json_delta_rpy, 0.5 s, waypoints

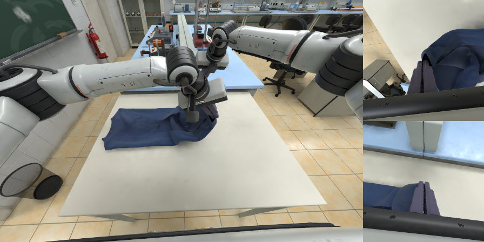R 726 -141 1008, 50 9 -86, 3 -100 -9, 3. L 468 -147 1008, 28 -50 -82, 18 87 -46, 3. Base. Head -3 48. Camera 149 -4 1333, 67 -4 -74, -5 -100 0

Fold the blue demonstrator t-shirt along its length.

{"right": {"position": {"x": 0.8, "y": -45.8, "z": -46.9}, "rotation": {"roll": -1.7, "pitch": 2.1, "yaw": -1.0}, "grip": 0.04}, "left": {"position": {"x": 1.3, "y": -45.1, "z": -46.8}, "rotation": {"roll": -1.6, "pitch": 2.4, "yaw": -0.6}, "grip": 0.04}}
